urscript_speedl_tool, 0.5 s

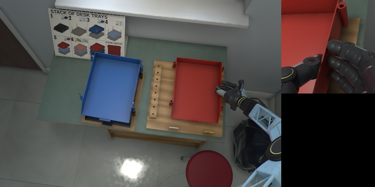R 444 1438 544, -32 68 66, 93 35 9, 0, tips 0 -14 177, 30 7 177, 0 9 178, -30 11 179. Camera 1522, 0 94 34, 100 0 0

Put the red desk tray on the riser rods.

speedl(in_tool([0.084, -0.165, -0.076, -0.01, 0.00, 0.01]), a=5)
rq_move(255)
set_thumb([0.000, 0.000, 0.000])
set_index([0.000, 0.003, 0.000])
set_middle([0.000, 0.002, 0.000])
set_ring([0.000, 0.000, 0.000])
